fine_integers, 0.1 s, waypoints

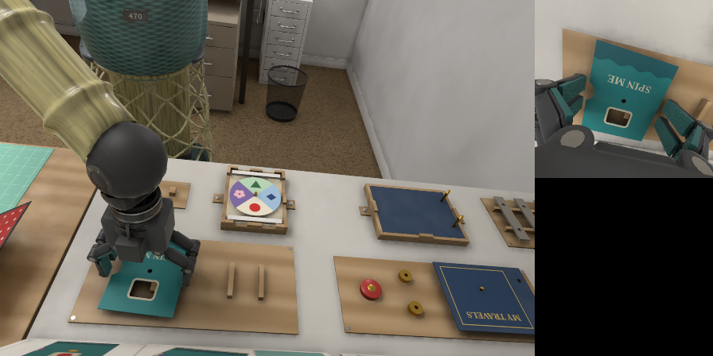R 844 25 26, 1 0 -100, 28 96 0, 112. Camera 1161 79 540, -68 25 -69, 22 97 13
84357,2538,2559,4489,31026,58,11198

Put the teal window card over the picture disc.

84449,2586,2020,4691,30980,43,11200
